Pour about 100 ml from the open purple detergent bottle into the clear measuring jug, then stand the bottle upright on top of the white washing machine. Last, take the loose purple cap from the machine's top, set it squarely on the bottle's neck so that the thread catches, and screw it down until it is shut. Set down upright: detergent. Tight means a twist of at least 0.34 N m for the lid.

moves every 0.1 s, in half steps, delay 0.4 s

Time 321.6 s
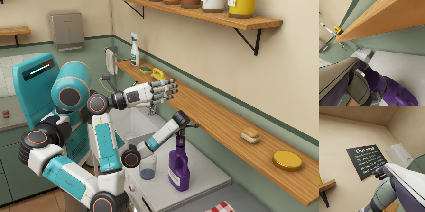C526 R502586473572508569565457437093t515490622i521603619m504605623r487605619l472601598e461665415 L529717589499600500505500400049t515486623i524421623m506422623r492471565l483469557e463711542

hold
L498500498
L499502496
L499506496
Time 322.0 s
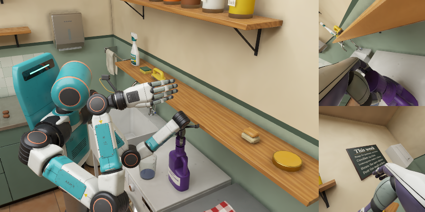C526 R502586473572508569565457437093t515490622i521603619m504605623r487605619l472601598e461665415 L530718589499600500505500400049t515486623i524421623m506422623r492471565l483469557e463712542

L498508498
L500510500
L500510502
L498510500
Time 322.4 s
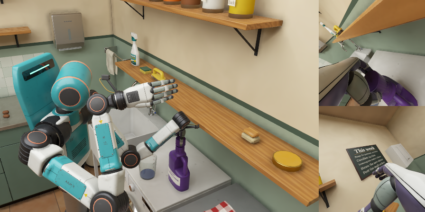C526 R502586473572508569565457437093t515490622i521603619m504605623r487605619l472601598e461665415 L530719589500600500505500400049t515486623i524421623m506422623r492471565l483469557e463712541

L498510500
L498512500
L500510500
L500510500
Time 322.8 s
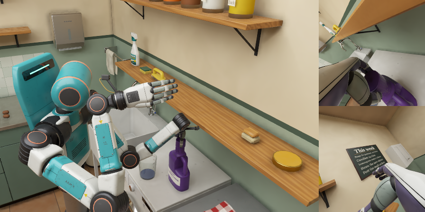C526 R502586473572508569565457437093t515490622i521603619m504605623r487605619l472601598e461665415 L530721589500600500505500400049t515486623i524421623m506422623r492471565l483469557e462712541

L500510498
L502510498
L502512498
L502512498
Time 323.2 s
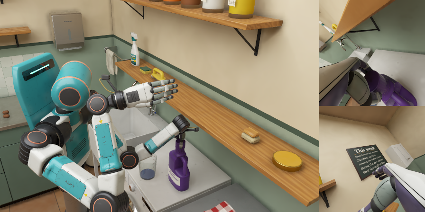C526 R502586473572508569565457437093t515490622i521603619m504605623r487605619l472601598e461665415 L529723589499600500505500400049t515486623i523421623m506422623r492471565l483469557e461713541

L500512498
L500510498
L503510496
L503512496
